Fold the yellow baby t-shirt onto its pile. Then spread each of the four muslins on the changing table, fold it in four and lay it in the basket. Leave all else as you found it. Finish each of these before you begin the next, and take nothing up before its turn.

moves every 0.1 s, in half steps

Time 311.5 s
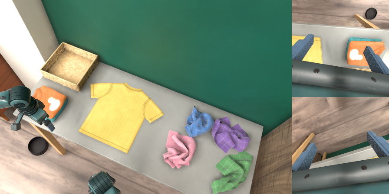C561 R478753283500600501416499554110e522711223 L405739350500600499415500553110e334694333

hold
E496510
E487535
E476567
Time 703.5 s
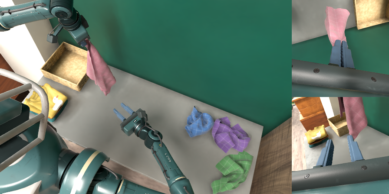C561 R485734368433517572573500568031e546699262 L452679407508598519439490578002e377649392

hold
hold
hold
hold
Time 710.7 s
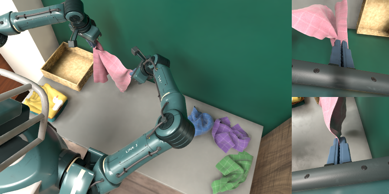C561 R500716401456582536547487587002e530649310 L458697421512598517414501552002e379658396

R539482516490496472500e473482524 L514518522498492496500
R539482520490496472500e477490527 L515516524498492496500
R541482524490498472500e477494532 L514516527498490496500
R540484529491500469500e475496534 L515518531498490494500
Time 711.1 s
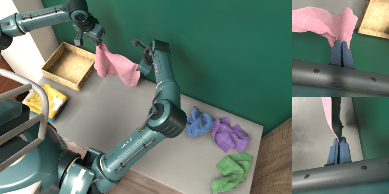C561 R508712406474592528542484589002e524646316 L461701427514598517411505546002e382661397

R539484531491500469500e473500540 L519516533498492494500
R540482533491500469500e470504543 L520516537498492494500
R542484537492500466500e469508546 L520518537498492494500
R539486536493502468500e471510545 L519516535498492494500
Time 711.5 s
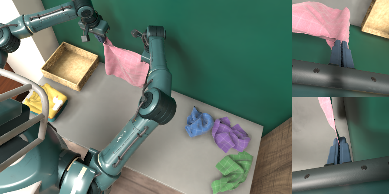C561 R517708413497597522538481590002e518647325 L465704434517597515409509540002e388664397

R522490521496502480500 L512510523
hold
hold
R500500500
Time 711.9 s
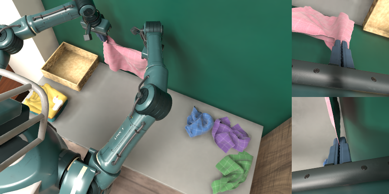C561 R519708415503598521538479590002e516647329 L466705436517597516409510539002e390666397

hold
hold
hold
hold
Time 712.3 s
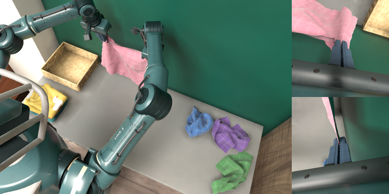C561 R519708415503598521538479590002e516647329 L466705436517597516409510539002e390666397

hold
hold
hold
hold
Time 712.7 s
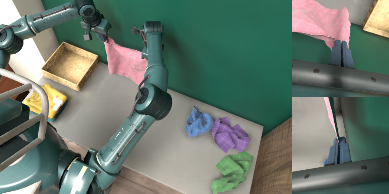C561 R519708415503598521538479590002e516647329 L466705436517597516409510539002e390666397

hold
hold
hold
hold
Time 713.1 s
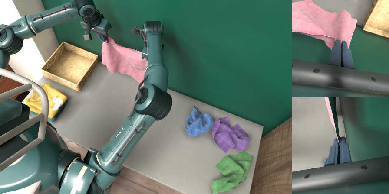C561 R519708415503598521538479590002e516647329 L466705436517597516409510539002e390666397

hold
hold
hold
hold
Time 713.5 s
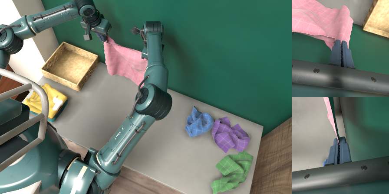C561 R519708415503598521538479590002e516647329 L466705436517597516409510539002e390666397

hold
hold
hold
hold
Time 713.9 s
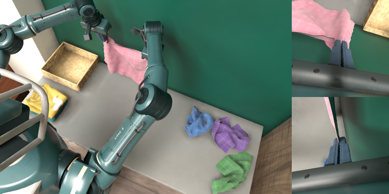C561 R519708415503598521538479590002e516647329 L466705436517597516409510539002e390666397

hold
hold
hold
hold
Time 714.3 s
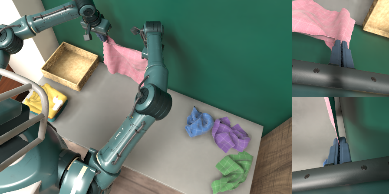C561 R519708415503598521538479590002e516647329 L466705436517597516409510539002e390666397

hold
hold
hold
hold
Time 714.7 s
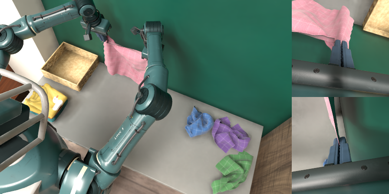C561 R519708415503598521538479590002e516647329 L466705436517597516409510539002e390666397

hold
hold
hold
hold
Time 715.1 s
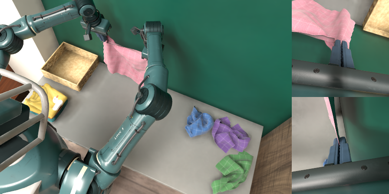C561 R519708415503598521538479590002e516647329 L466705436517597516409510539002e390666397

hold
hold
hold
hold
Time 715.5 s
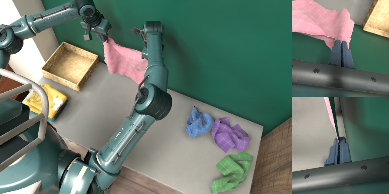C561 R519708415503598521538479590002e516647329 L466705436517597516409510539002e390666397

hold
hold
hold
R504508505504500498500 L500526504504498498500
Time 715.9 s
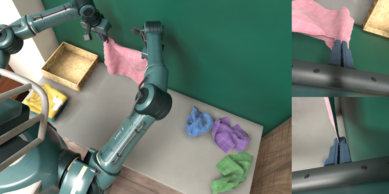C561 R519708415503598521538479590002e516647329 L466705437518597516408510539002e390666397

R509514511507498497500e513512499 L498552512506498498500
R509518511507500497500e518516497 L498560512507500495500
R508518508507500497500e517512495 L499552507507500495500
R503518503e513510495 L497544503506500498500
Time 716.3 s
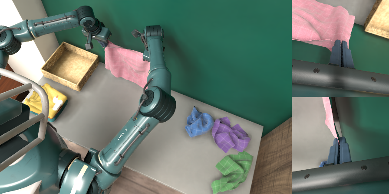C561 R521712417506596526537473589002e519650328 L465718438520596521408511539002e385670400

R500518500504500500500e511508495 L496536502
R500518496e513508495 L497530497
R496516491500500500500e516510491 L496522491
R493514483e519510488 L493516483
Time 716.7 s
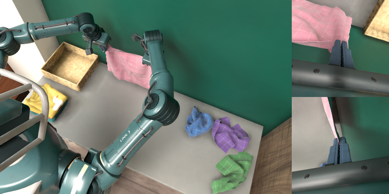C561 R520715416505596527537473589002e522652327 L465724437520596521409510539002e383673401

R491514478e523510482 L491516478
R489516474e526512478 L489516474
R488520471e527514478 L488516472
R486522467e528516475 L487518469
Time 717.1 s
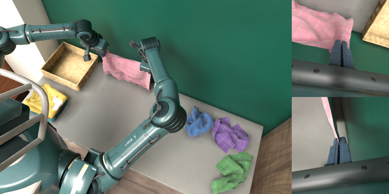C561 R518719410506596528537472589002e527654322 L462727431520596521409510539002e379673402

R484524463e528518475 L485522465
R484526461e528520473 L484524461
R483530459e528520473 L483526459
R482532458e523516473 L483530459
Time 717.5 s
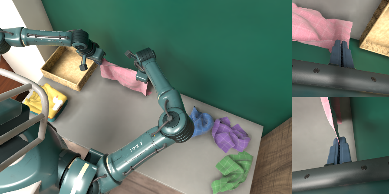C561 R515725401506596528537472589002e533658316 L459733423520596522409510539002e374674403

R484536457e523520473 L482532458
R483540459502500499500e524526475 L482536458
R483544459 L483536459498500501500
R483546459504500498500 L482540458
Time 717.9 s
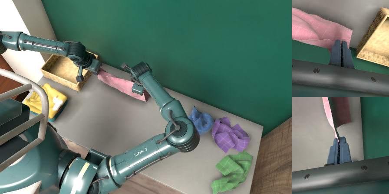C561 R511734392507596529537471588002e538663311 L455740414520596521409510539002e371676404

R482548458504500498500e523534477 L482540458498500501500
R482548458504500500500 L482540458496500502500
R485550459504500500500 L482540458
R483548459504498498500e516534482 L482540458e496510502
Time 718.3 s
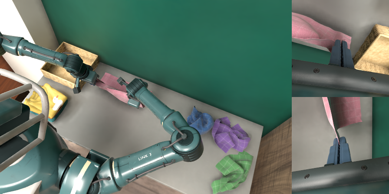C561 R507745383507594532537468587002e542669306 L451749404519596519408510539002e369679404

R481546460504498498500e516538482 L483538459498500501500e498508501
R483544459504500498500 L485538459496500502500
R483544459504500498500 L483538459496500502500
R482544458504500498500e513540484 L483540459496500502500
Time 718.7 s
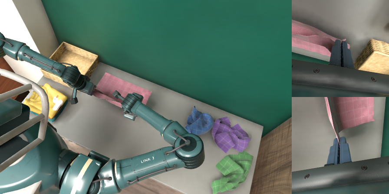C561 R503755374509593535536465586002e545676303 L447758395518597518408510539002e369682405

R483544459506500498500e514546481 L483538459
R485546459e508536488 L485538459496500502500
R483544459504500498500e508530488 L483538459496500502500
R483542459504500498500e508542483 L484536461496500500500
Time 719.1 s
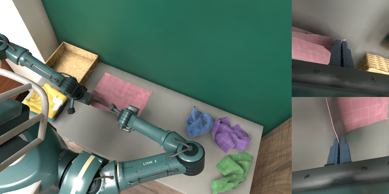C561 R500765365510592538536461585002e547684300 L444766386517597515408510539002e370686405

R484540461504500498500e506546484 L484534463496500502500
R486536467e504534490 L486532467496500502500
R487532469e502524495 L487532469494500502500
R487530471 L487532471494500502500
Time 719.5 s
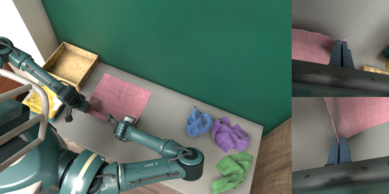C561 R497772358511591539535460584002e548692297 L441773379516598512408510538002e371691405

R489526474e503532486 L488528472494500502500
R490526476e502530488 L488526472
R492522477502500499500 L491524473494500502500
R492520482 L492524477493500503500
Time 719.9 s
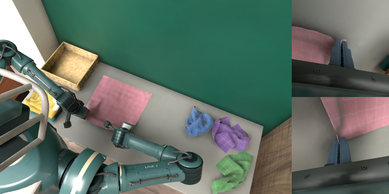C561 R495778353511591539535459584002e548698295 L438779373514599508408510538002e372695405

R493518483 L492522482494500502500
R496510491 L495512489
R498502496 L498504494498500501500
hold
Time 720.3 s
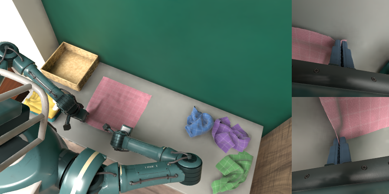C561 R494780351511591540535459584002e548700295 L437781371513599506408510538002e373697405

R500500500
R500500500500500500510 L500502500
R500502500498500501508 L500508500498500505500
R500502500496500502506 L499512498494500511500
